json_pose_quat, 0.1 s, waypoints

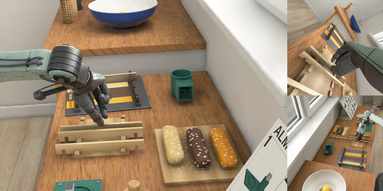R 510 -152 858, 32 -1 -95, 20 98 6, 11, tips 20 41 148, 31 71 150, 8 72 150, -14 49 80. Camera 384 -1215 1433, 21 88 -44, 97 -25 -4
{"arm": {"position": [0.510, -0.152, 0.858], "rotation": [0.163, 0.105, 0.981, 0.012], "gripper": 0.011, "thumb": [0.020, 0.041, 0.148], "index": [0.031, 0.071, 0.150], "middle": [0.008, 0.072, 0.150], "ring": [-0.014, 0.049, 0.080]}}

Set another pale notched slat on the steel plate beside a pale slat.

{"arm": {"position": [0.510, -0.152, 0.840], "thumb": [0.019, 0.040, 0.148], "middle": [0.008, 0.071, 0.150], "ring": [-0.014, 0.049, 0.079]}}
